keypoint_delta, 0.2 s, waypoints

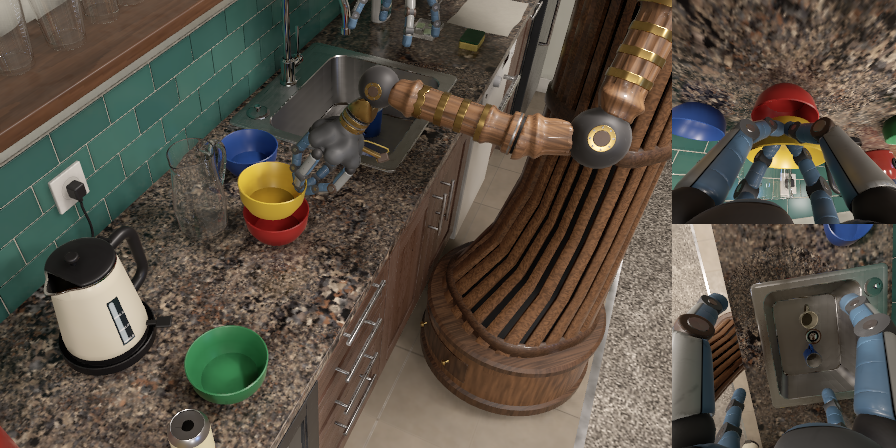R 154 717 1475, -14 97 -20, -19 17 97, 195, tips 0 -110 179, 109 0 179, 0 109 179, -109 0 179. L -57 886 1058, -53 85 -5, 66 38 -65, 13, tips 0 11 177, 11 0 178, -1 -21 175, -16 -1 176. Camera 1012, 1 69 73, 100 -1 0

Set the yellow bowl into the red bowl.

R500500500500500500500500500 L499505501495497510512507493t500491494i483501489m506504498r511508494
